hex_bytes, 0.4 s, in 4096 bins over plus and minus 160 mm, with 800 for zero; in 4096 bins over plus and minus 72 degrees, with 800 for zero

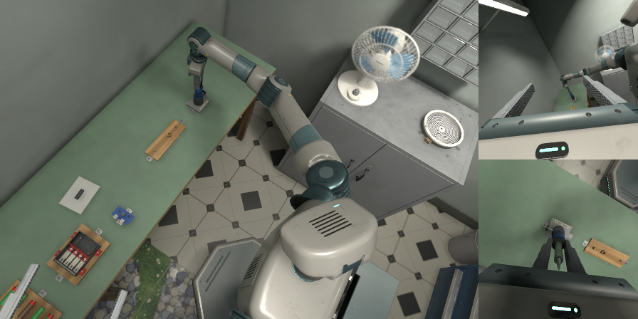R -32 1143 863, 0 100 0, -26 0 -97, 31. L -184 564 17, 25 7 97, 91 32 -26, 128. Base. Camera 2094, 12 91 40, 99 -13 0

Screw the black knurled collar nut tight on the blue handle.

8048058018017FE86CFD7801800804800800800000800800800
